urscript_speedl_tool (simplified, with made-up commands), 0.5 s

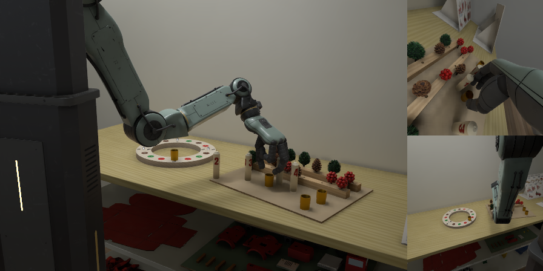R 216 433 1220, 0 100 0, 72 0 -69, 39, tips 19 27 149, 31 86 150, 8 85 150, -13 48 80. Base. Camera 506, 0 26 96, 100 -1 0

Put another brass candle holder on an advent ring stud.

speedl(in_tool([0.000, -0.001, 0.038, 0.00, 0.00, 0.00]), a=5)
rq_move(169)
set_thumb([0.000, 0.000, 0.000])
set_index([0.000, 0.000, 0.000])
set_middle([0.000, 0.000, 0.000])
set_ring([0.000, 0.000, 0.000])
set_base([0.000, 0.000, 0.000])
